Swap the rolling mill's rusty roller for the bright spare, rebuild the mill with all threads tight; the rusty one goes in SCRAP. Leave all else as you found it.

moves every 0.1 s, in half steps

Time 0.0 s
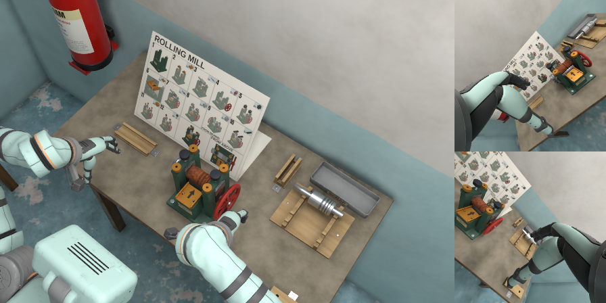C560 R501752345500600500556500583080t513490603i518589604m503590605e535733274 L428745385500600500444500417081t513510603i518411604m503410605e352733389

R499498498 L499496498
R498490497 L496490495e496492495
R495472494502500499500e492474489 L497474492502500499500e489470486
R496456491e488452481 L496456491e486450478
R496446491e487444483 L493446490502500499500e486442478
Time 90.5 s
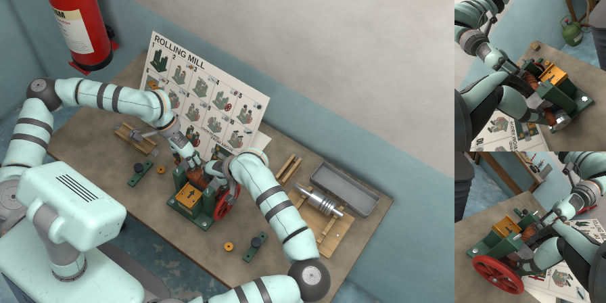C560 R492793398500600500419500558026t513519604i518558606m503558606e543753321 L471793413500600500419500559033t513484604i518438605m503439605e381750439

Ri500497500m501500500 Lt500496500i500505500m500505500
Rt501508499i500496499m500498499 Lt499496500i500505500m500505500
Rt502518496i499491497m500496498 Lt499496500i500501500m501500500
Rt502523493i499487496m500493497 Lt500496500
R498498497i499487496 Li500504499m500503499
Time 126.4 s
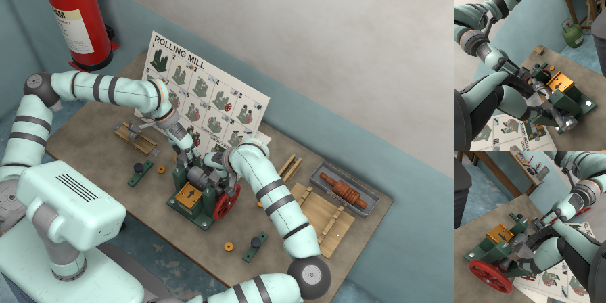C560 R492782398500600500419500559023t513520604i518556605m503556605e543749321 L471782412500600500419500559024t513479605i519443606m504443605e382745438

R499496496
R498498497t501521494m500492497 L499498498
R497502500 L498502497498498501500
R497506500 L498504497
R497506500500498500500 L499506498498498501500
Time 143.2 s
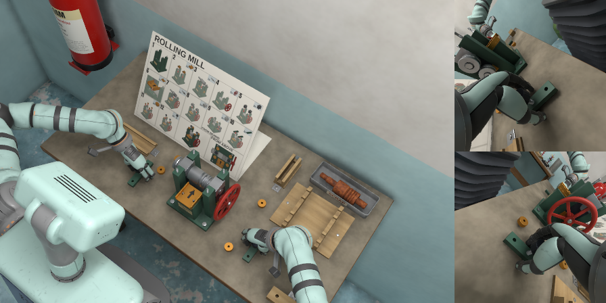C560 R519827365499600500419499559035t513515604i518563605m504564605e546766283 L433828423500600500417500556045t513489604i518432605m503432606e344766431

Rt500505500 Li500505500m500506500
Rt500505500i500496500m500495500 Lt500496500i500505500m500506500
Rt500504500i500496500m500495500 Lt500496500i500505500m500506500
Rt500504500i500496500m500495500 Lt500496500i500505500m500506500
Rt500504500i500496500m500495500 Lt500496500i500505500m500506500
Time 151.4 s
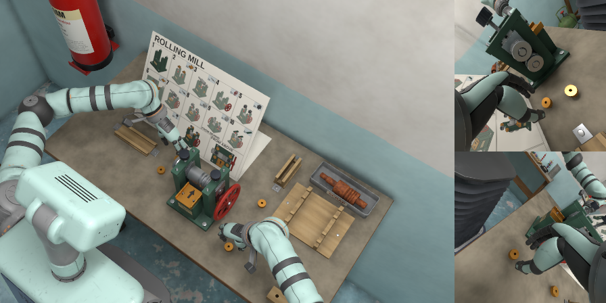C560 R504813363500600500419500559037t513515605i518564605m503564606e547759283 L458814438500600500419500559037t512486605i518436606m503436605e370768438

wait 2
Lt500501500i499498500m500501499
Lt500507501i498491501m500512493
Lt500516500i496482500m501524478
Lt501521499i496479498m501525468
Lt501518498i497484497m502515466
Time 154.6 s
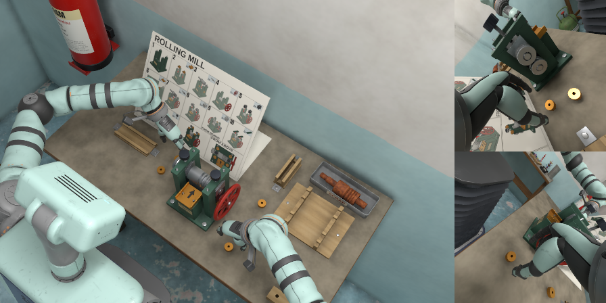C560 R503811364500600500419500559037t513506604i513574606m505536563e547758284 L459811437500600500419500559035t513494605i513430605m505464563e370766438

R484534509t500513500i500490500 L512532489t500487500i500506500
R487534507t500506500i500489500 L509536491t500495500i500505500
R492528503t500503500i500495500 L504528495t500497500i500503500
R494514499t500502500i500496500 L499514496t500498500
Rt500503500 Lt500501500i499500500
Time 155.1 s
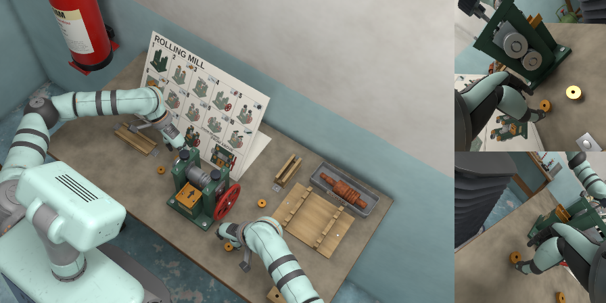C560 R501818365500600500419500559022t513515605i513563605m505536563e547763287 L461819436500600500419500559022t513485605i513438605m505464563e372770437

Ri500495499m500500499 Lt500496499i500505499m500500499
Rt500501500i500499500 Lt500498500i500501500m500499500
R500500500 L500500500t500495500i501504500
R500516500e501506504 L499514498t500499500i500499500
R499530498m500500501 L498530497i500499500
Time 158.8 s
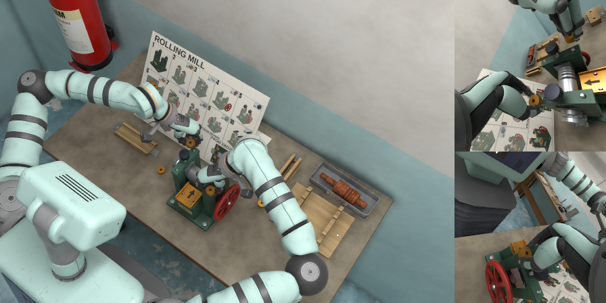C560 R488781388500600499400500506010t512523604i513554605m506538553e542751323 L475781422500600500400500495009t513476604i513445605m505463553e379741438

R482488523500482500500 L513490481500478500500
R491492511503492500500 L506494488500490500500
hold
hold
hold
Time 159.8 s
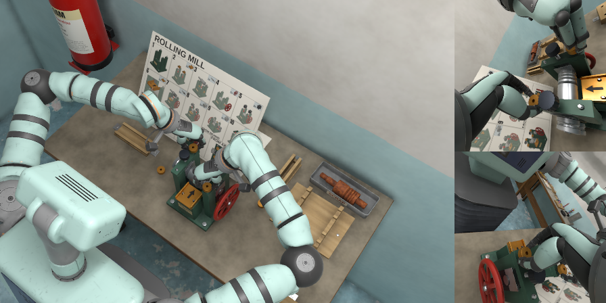C560 R487783391499600500400499505010t513523604i513554605m506538553e540752328 L476784420500600500400500492010t513476604i512445605m505463553e381741437

R500500497500544500500 L499500498500552500500
R500498497500552500500 L499496498500562500500
R499498498500554500500 L499496498500564500500
R499498498500554500500 L499498498500566500500
R499496498500550500500 L499496498500562500500
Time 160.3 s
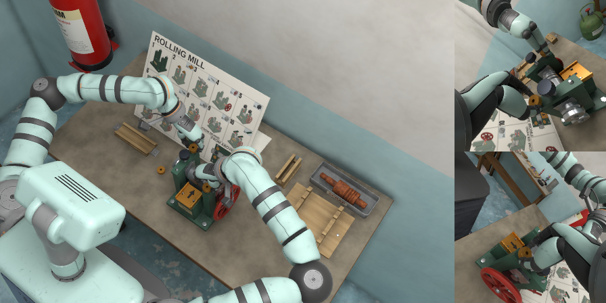C560 R487784390500600500414500551010t512523604i513554605m506538553e543750319 L476784420500600500413500549010t513476604i512445605m505463553e384749438

R499494498500530500500 L499494498500538500500
R499492498500510500500 L499490498
R499492498
L498492497
hold
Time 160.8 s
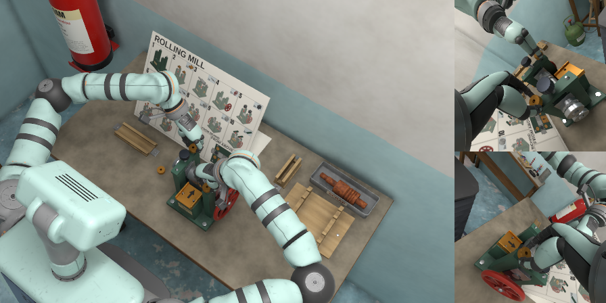C560 R487783391499600500419500559010t512523604i513554605m506538553e544748317 L476784420500600500419500558010t513476604i512445605m505463553e387750438

hold
R499496498502504499500t502513497i502488497 L498496497502502499500t500488497i502511497m500499499
R498498494503506498500t501504499i501496499 L500498500502504499500t500496499i501504499m500500499
R489498481513500491500t500499500i500501500 L510498510500502500500t500501500i500499500m500501500
R482498469523496484500t500498500i500501500 L516498523500498500500t500501500i500499500m500501501
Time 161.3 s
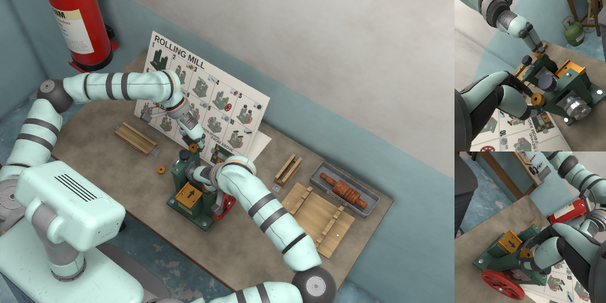C560 R485783388505600507420500560011t512523604i513555605m506538553e544747315 L478784422500600500420500560011t514477604i513444605m505463553e388751438

R496498464523496484500t501498500i500501500 L503498528500496500500t499502500i500498500
R513498471518498487500t500496500i500504500m500499503 L482498523t499504500i500497500m500500503
R516498501511500492500i500504500m500500505 L476498495m500500505
R514498529m500500505 L479498468t499503500i500498500m500500505
R529498536i499503500m500500505 L471498467m500500505
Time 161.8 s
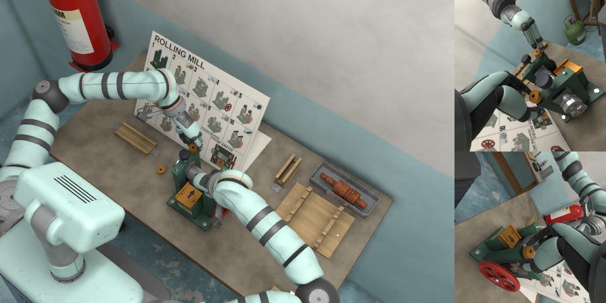C560 R488783388512597519419499559020t512519604i514566606m506537558e546747309 L474784422501600500419500558019t513481604i511434605m505464558e385751438

R535500531 L468500474i502506500
R499500533i499491499 L504498468i502509500
R457498533i499492499 L541496461i501510499
R459496508i500498500m500500501 L538496487i500503500m500500501
R474496477 L521498519i500499500
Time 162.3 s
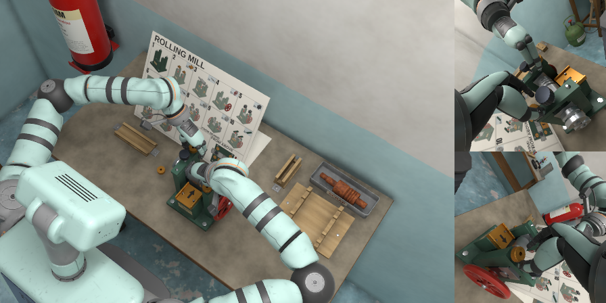C560 R485784394513597518419500559019t509517604i512559605m506537561e544748317 L478784417500600500419500558018t518484605i513442605m505464561e388751438

R466496467500500500500t502501500i500501500m500500501 L529498526
R459496471t506504500m500500501 L538498525t492496500
R499498464t507511500 L502498533t491489499
R544498458t504510499 L455498540t495487499
R544498485t500503500 L451496508t500496500
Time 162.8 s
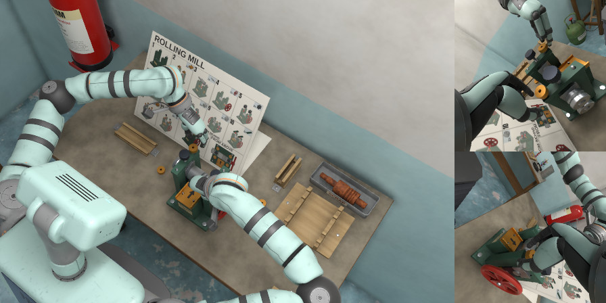C560 R487784385513597519419499559016t514520604i512560605m506537562e546747309 L477784426500600500419500558016t510480604i513440605m505464562e389752438

R524496522t499500500 L468496469t502500500m500500501
R529498533t499498500 L469498468
R536500529i499496500 L468500476
R499500533i500491500e494498529 L505500469t501501500i501509499
R457498536i501491499 L542498462i500509499
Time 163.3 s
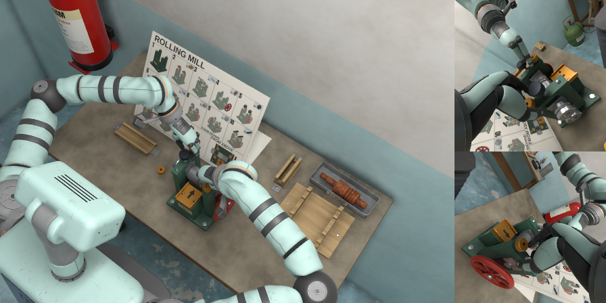C560 R489784394513598518419499559017t513518604i513560606m506537562e545748312 L474784417500600500419500558017t512481604i513440605m505464562e384752438

R460496509i500498500m500500501 L539496486i500503500
R475496476 L521496519i500499500e525496497
R466496467t501501500 L529496526
R459496471t504504500i500501500 L538496525t492496499
R497496462t506511500 L501498536t491489499
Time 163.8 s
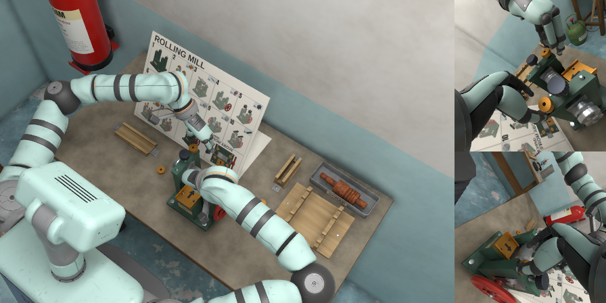C560 R481784389513597519419500559021t512515605i513560605m506537562e544746316 L482784421500600499419500558022t513487605i513440605m505464562e393751437

R544498458t503511500 L457498539t495487499
R543496488t501503500 L452496505t500496500
R525496521t499499500 L469496471t502500500
R528498532 L468498469
R534500530i499495499 L468500476i501505500
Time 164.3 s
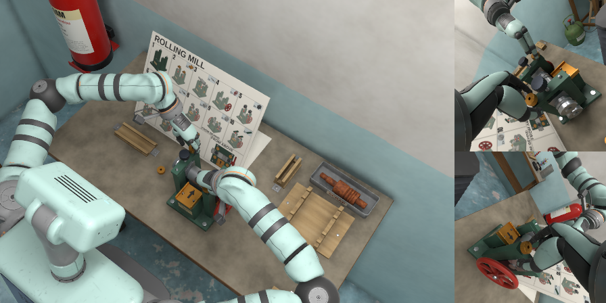C560 R491784390512598518419499559021t513519605i513568606m506537563e546747310 L472784420501600500419500558020t513481604i512433605m505464562e383751439

R499498533i500490499 L505500469i501508500
R459498535i500491499 L542498462i501509499
R460498509i500498500 L539496489i500503500
R475496476i500501500 L521496519i500499500
R466496467 L530496525
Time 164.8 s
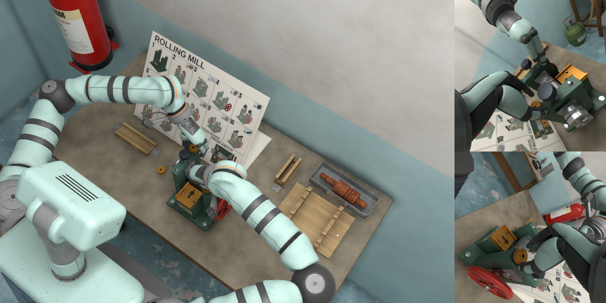C560 R484784392513597518419500559022t508513605i513559605m506537563e544747316 L479784418500600499419500558023t520487605i513441605m505464562e389751438

R457496472t505504500 L538498525t492496500
R497496462t507510499 L500498534t491489499
R544498458t504511499 L455498540t495487499
R545498487t501503499 L453498507t499496500
R526498523t499500500 L469496471t501500500
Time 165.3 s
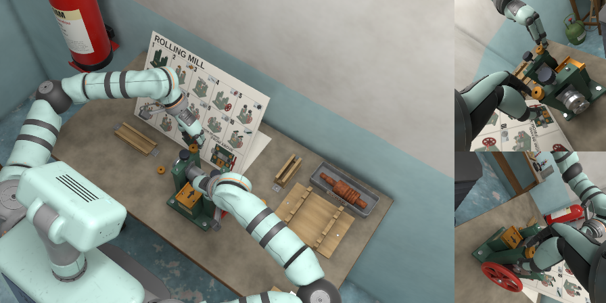C560 R488784386512598518419499559016t514520604i514562605m506537563e546746308 L475784423501600500419500558017t511480604i512437606m505464562e386752438

R528496532 L469498468t502502500
R534498530 L468500476i501506500
R499500533i499490499 L505498469i501509499e509492499
R459498535i500491499 L543498461i501509499
R459496508i500498500 L539496486i500503499
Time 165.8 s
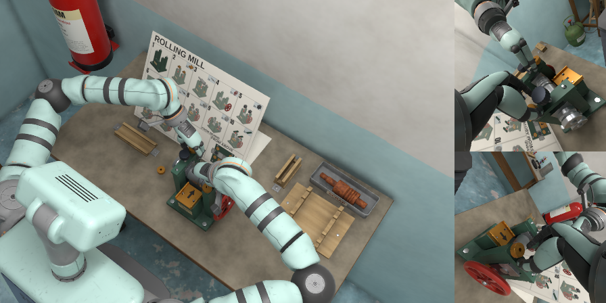C560 R486784395513598518419500559016t513519604i513558605m506537563e544747316 L477784415500600500419500558017t513483604i513442605m505464562e387751438

R474498474 L521498519i500499500
R466496467i500502500 L530496528
R457496472t505504500i500501500 L539496526t492496500
R497496465t507510500 L500498534t491488499
R545498460t504510499 L455498540t495487499
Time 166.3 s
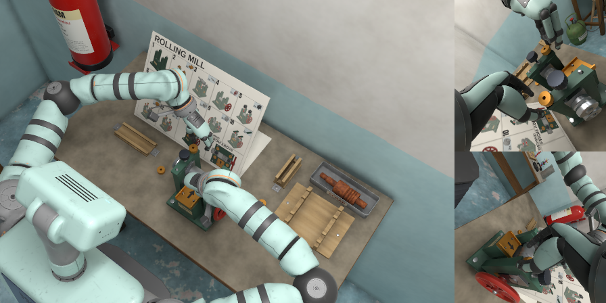C560 R484784387513597518419499559017t513518605i513560605m506537563e545746313 L480784424500600499419500558018t511482605i513440605m505464562e392752437

R545498487t501502500 L451496508t500496499
R525496521t499500500 L468496469t502500500
R528496532t498498500 L469498468
R534498530 L470500475
R499498533i499490499 L505500469t500501500i501509499
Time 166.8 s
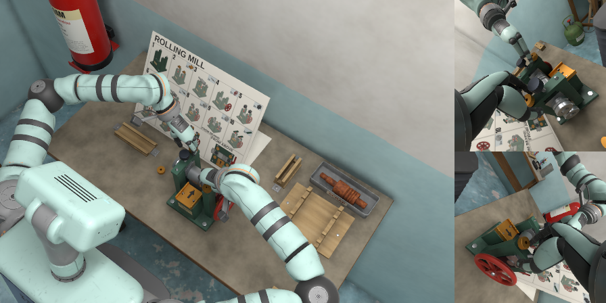C560 R492784392512598518419499559019t513519604i513563605m506537563e546748310 L472784419500600500419500558018t513481604i513437605m505464562e382752439

R459498535i500491499 L542498462t500501500i501508499
R459498508i500498500 L538496487i500503500
R474498474i500501500 L521496519i500499500
R466496467 L529496526
R457496475498500501500t505504500 L539498523t492496500
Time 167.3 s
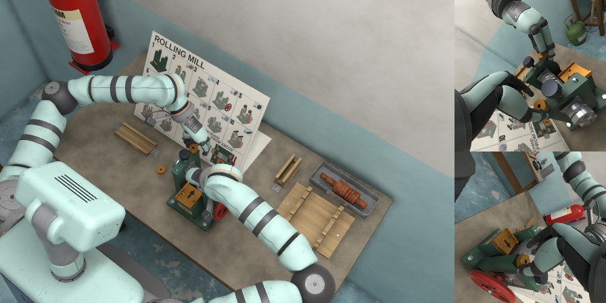C560 R482784390513597518419500559026t509509605i513560605m506537563e544747316 L481784420500600500419500558028t517492605i513440605m505464562e391752438

R486496478492500506500t507510500 L514498522t491489499
R528498480484500512500t504511499 L475498520t495486499
R537500500477500516500t501503500 L463498500t500495499
R527498520476500518500t499500500 L469498478t502500500e475494503
R513498518484500512500 L483500483
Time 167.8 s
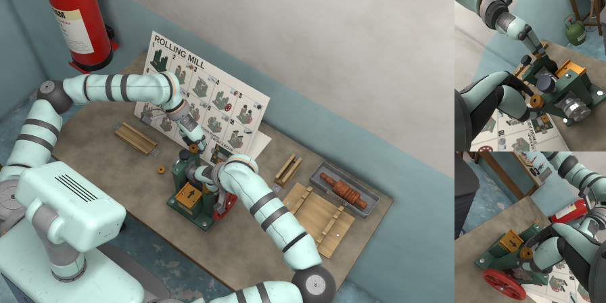C560 R487784390501600501419500559016t514520604i513560605m506537563e544747315 L477784420500600500419500558016t512480604i513440605m505464562e387752438

hold
R500498500498500501500
hold
L498496497
L498496497
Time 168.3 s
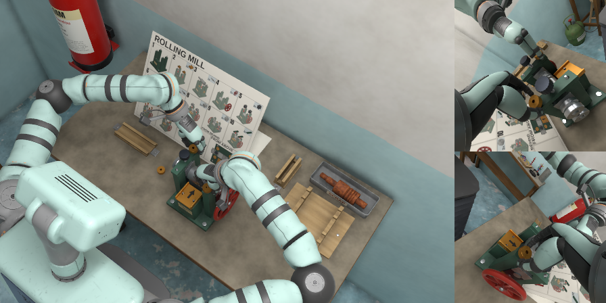C560 R487784391499600500419500559017t513519604i513560605m506537563e544748316 L476785420500600500419500558017t512481604i513440605m505464562e387752438

hold
hold
R487496482513500491500 L509496513
R478496466526500481500 L514496527
R493496463524500482500 L500494527
R513496471518500487500 L482496520
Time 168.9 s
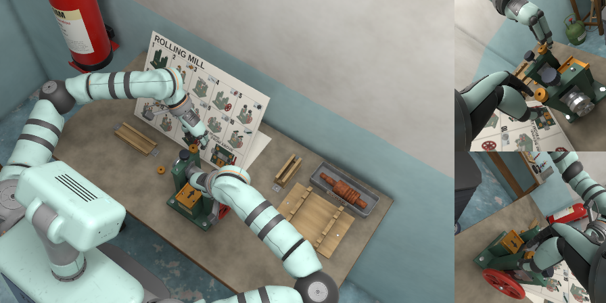C560 R485784386510599514419500559017t513519604i513560605m506537563e545746310 L478784425500600500419500558017t512481604i513440605m505464562e389752438

R518498501511500492500 L478498494
R515498531e497502517 L479498468
R527498534500500500500 L471498467
R534498527 L468498474i501506500
R498496531i500491500 L504496468i501509500
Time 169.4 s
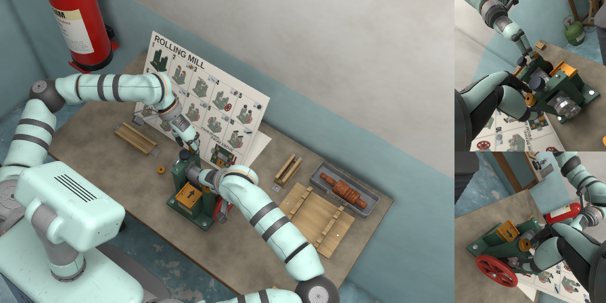C560 R492784391512598518419499559019t513519604i512566605m506537563e546746310 L472785420500600500419500558020t512481604i512434605m505464562e382752439

R456496535i500491500 L541496461i501510500
R459498508i500498500 L538498487i500504500
R475500476 L521498519i500499500
R468498469t502501500i500502500 L529496526i500498500
R457498472t506504500 L538498525t492496500
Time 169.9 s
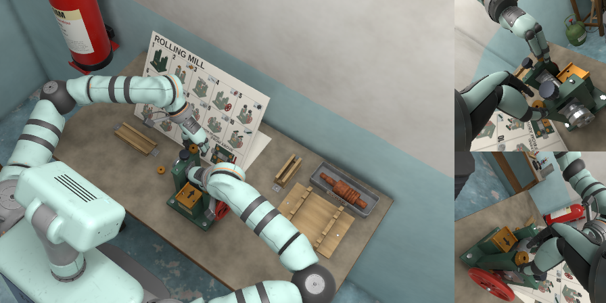C560 R483784391513597518419500559025t508510605i513559605m506537563e544746316 L480784419500600500419500558026t520491605i513441605m505464562e391752437

R499498464t507510500 L501500536t491489499
R547498459t504510499 L455498540t495487499
R544496485t500503500 L451496508t499496499
R524496522t499500500 L468496469t502500500
R528496532 L469498468
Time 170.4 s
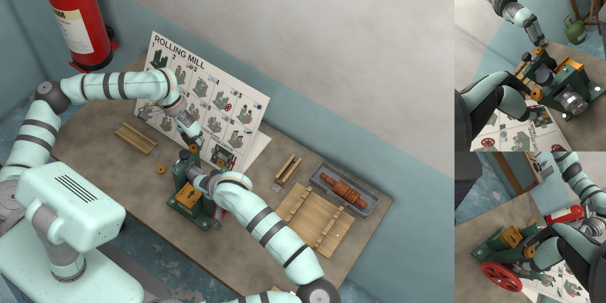C560 R488784387512598518419499558018t514520605i514564606m506537563e546746309 L475784422501600500419500558018t511480604i511435606m505464562e385752438

R534496530i499495499 L468500476
R499496533i499490499 L505500469i502509499e509492499
R459498535i500491499 L543498461i501509499
R459498508i500498500 L539496486i500503500
R472500476i500501500 L520498520i499500500
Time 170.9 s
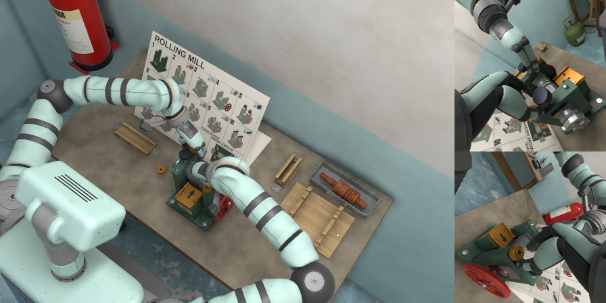C560 R486784395513598518419500559017t511518605i512558605m506537563e544746316 L478785416500600500419500558018t516483605i513442605m505464562e388751438

R465498469 L529496526
R459498471 L538496525t492496499i500499500
R499498464t506511499 L500498534t491489499
R545498460t503510499 L457498539t494487498
R545498487t501503500 L453496507t499496500
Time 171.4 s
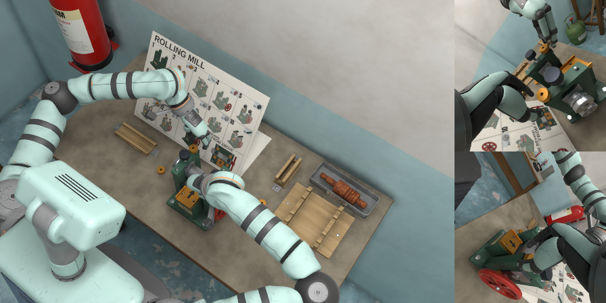C560 R486784386513597518419499559016t513519604i512560605m506537563e546745309 L478785425500600500419500558017t511481604i513440605m505464562e389752438

R525496521t499500500 L469496471t502500500
R528494532t499498500 L469498468
R534496530i499495500 L468500476
R499496533i500490499 L503500470i501508499
R459496535i501491499 L542498462i501508499
